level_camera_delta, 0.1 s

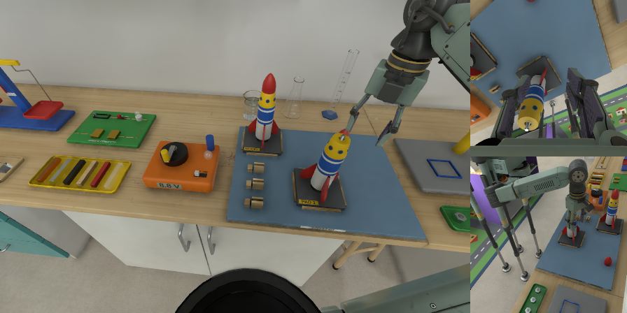R 308 337 391, -2 100 -1, 80 1 -60, 60. Base. Camera 539, 0 74 67, 100 0 0

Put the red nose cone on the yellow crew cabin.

R521516531501467499500 B500500500
